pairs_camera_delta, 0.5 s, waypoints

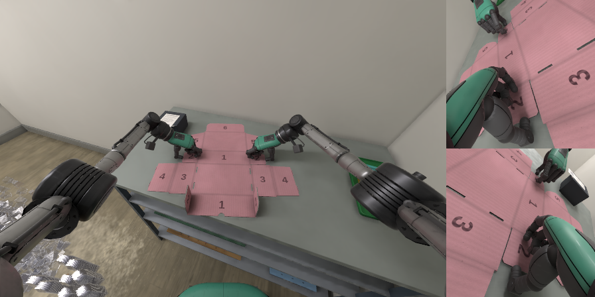R 156 51 711, -8 71 70, -99 -13 3, 31, tips 16 15 107, 16 77 108, 6 44 75, -10 40 66, -21 39 59. L -148 43 718, 8 71 70, -100 10 1, 31, tips 15 -15 107, 16 -77 107, 6 -44 74, -10 -40 66, -21 -39 60. Base. Head 0 40. Camera 534, 0 -71 -70

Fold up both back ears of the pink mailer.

R: position x=-10 y=-21 z=-21 rotation rx=-0.2 ry=-0.3 rz=+0.1 grip=-4 thumb thumb_x=+1 thumb_y=+3 thumb_z=-1 index index_x=+0 index_y=+0 index_z=+0 middle middle_x=+0 middle_y=+0 middle_z=+0 little little_x=+0 little_y=+0 little_z=+0 | L: position x=+10 y=-21 z=-21 rotation rx=-0.1 ry=+0.3 rz=-0.2 grip=-4 thumb thumb_x=+1 thumb_y=-3 thumb_z=-1 index index_x=+0 index_y=+0 index_z=+0 middle middle_x=+0 middle_y=+0 middle_z=+0 ring ring_x=+0 ring_y=+0 ring_z=+0 little little_x=+0 little_y=+0 little_z=+0 | base forward=+0 left=+0 turn_left=+0.0 | head pan=+0.2 tilt=+0.0
